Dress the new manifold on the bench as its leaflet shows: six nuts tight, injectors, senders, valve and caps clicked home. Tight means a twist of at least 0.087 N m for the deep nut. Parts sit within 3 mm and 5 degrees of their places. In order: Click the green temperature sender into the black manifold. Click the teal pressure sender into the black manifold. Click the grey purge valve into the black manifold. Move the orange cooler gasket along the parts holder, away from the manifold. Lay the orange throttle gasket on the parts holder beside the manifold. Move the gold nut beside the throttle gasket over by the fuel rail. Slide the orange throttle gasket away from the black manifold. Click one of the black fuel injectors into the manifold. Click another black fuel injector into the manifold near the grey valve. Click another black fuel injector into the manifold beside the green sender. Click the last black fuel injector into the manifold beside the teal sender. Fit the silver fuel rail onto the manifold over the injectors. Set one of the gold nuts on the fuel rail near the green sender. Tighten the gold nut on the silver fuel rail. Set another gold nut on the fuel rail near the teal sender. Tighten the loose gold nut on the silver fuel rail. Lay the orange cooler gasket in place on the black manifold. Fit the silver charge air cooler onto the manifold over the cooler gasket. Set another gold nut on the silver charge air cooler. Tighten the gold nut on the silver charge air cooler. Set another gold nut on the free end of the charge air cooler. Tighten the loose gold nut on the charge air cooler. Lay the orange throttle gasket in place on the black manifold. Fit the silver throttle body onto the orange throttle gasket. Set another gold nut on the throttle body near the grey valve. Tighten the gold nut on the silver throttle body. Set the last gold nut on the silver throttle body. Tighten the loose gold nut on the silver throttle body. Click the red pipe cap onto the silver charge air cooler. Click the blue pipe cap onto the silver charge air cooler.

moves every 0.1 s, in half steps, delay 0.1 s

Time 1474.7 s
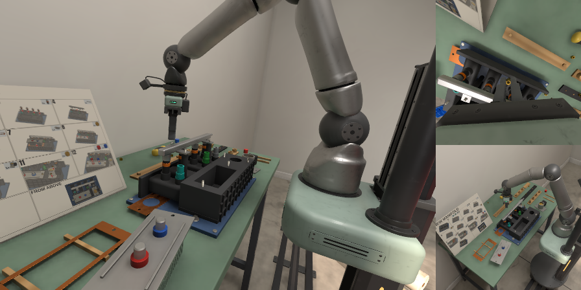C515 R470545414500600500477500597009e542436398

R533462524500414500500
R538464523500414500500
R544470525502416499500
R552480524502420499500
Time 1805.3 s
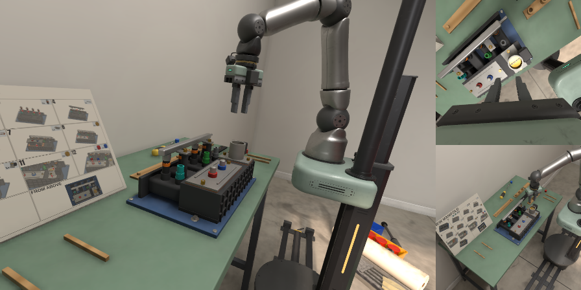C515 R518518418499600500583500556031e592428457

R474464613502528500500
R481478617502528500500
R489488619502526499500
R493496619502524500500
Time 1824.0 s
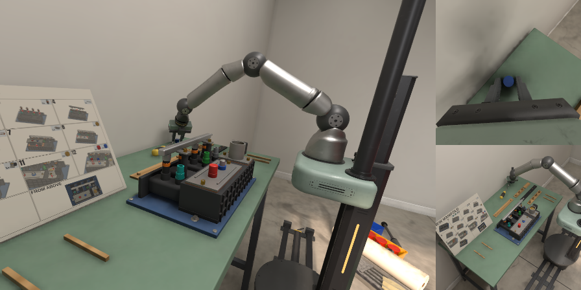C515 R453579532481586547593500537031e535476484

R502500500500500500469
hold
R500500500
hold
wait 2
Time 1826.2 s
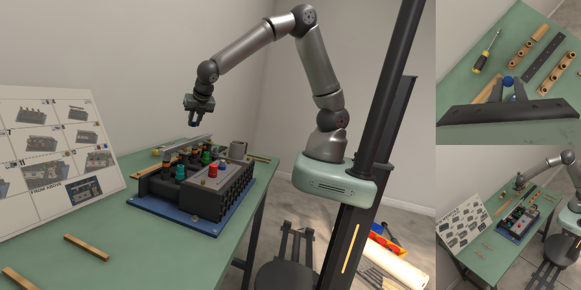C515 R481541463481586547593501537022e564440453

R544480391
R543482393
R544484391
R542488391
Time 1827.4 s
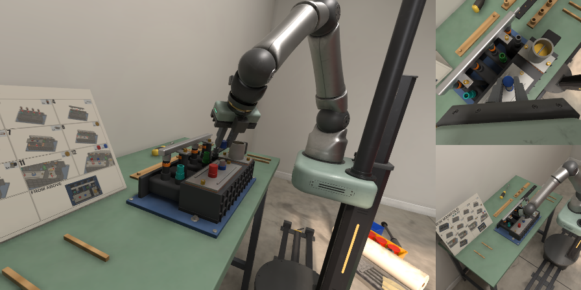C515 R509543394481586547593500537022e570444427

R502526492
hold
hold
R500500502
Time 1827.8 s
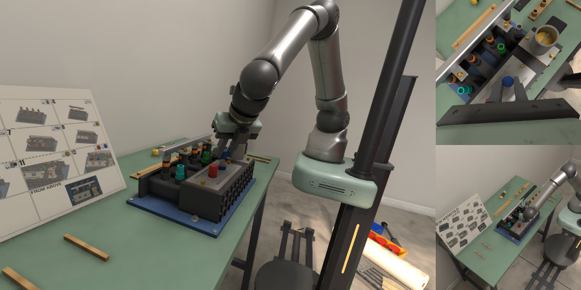C515 R510548392481586547593500537022e568447423

hold
hold
R500508500
R500518502
R500522502
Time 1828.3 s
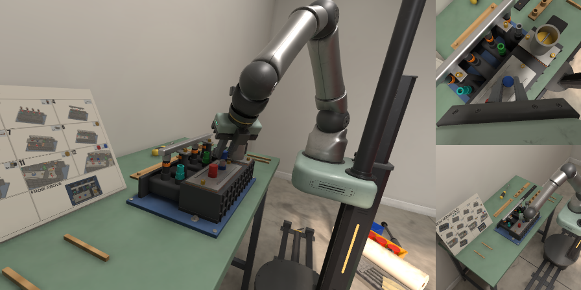C515 R510549392481586547593500537022e568447423

R502522500
R500524500
R500524502
R499522504
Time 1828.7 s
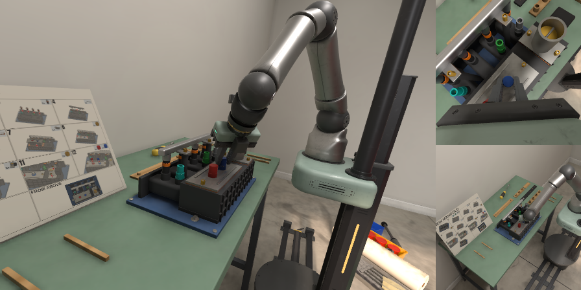C515 R509554393481586547593500537022e567449422

R499526506
R499528506
R499526506
R499514504
R500500500
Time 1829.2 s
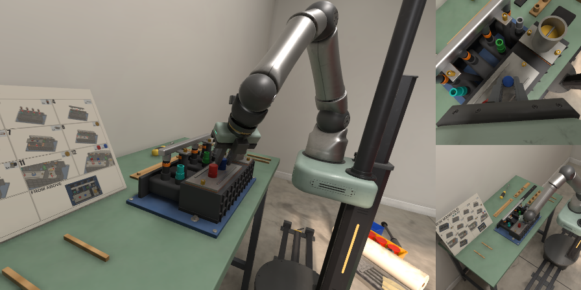C515 R510554393480586547593501537022e566449421

R500498500
hold
hold
R500498500500500498510
R500498500500500498507
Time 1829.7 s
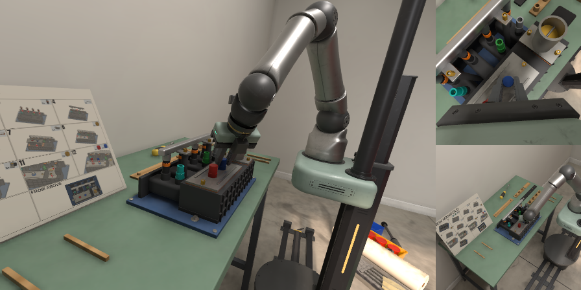C515 R509554393481586547593500537022e567449421

hold
hold
hold
hold
R500478500
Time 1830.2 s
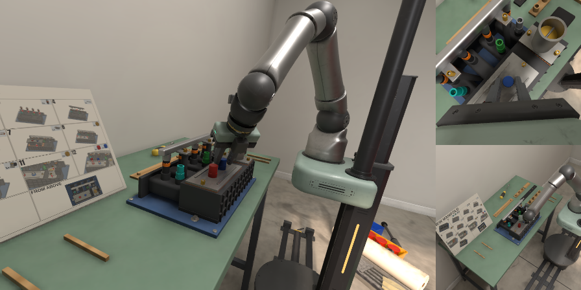C515 R509554393481586547593500537029e566449421

R500454500
R503432497
R504418493500500500540
R505410487500500500540
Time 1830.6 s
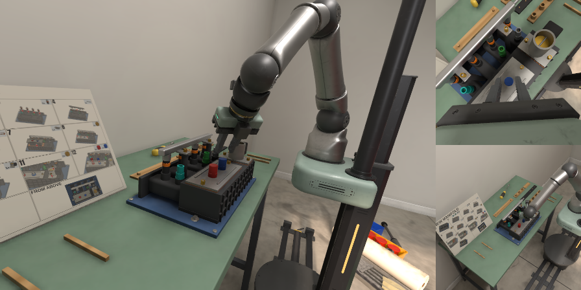C515 R510542392481586547593500537029e569446424

R506410485500500500527
R506410483
R508412483
R508428485
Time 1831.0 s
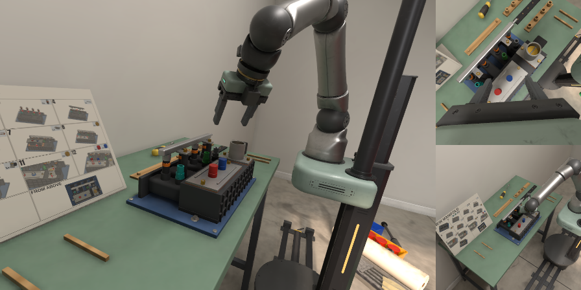C515 R511522389481586547593500537070e575441427

R505448489
R501474494
R500492498
hold
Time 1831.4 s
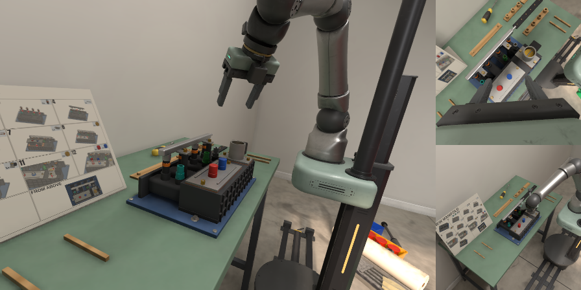C515 R512513387481586547593500537070e578439428

hold
hold
hold
R500502500
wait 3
R498500500
hold
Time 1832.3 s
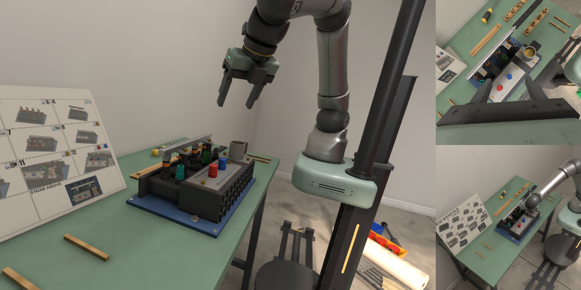C515 R512513387481586547593500537070e578440428

hold
hold
hold
hold
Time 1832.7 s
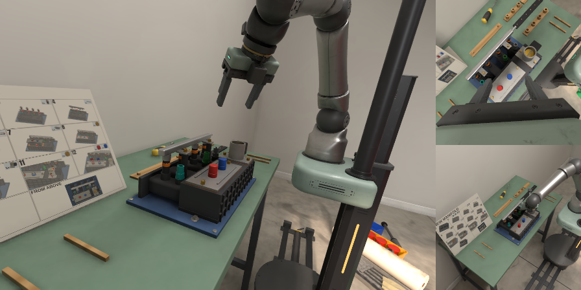C515 R512513387481586547593500537070e578440428

hold
hold
hold
hold
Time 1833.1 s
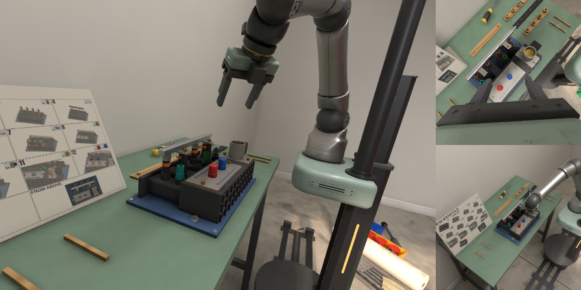C515 R512513387481586547593500537070e578440428

done
